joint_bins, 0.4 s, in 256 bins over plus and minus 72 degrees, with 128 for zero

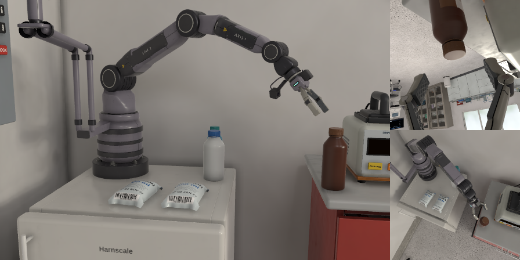R joints 25 57 57 0 25 0, 651 -301 279, 60 -28 -75, 42 91 0, 68. Camera 484 -1396 406, -15 97 -17, 99 15 0

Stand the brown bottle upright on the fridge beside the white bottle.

128 131 123 128 130 128 188
